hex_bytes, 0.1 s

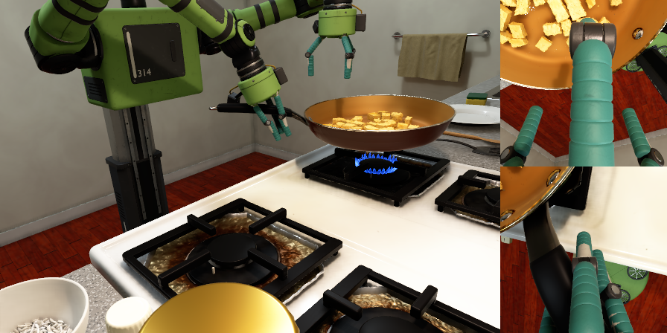R 60 239 809, 40 92 -3, -10 1 -99, 16. L 197 129 885, 0 100 0, -72 0 -69, 102. Camera 350, -2 37 93, 100 6 0

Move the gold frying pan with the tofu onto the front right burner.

800800800800800800FFF800800800800800800000
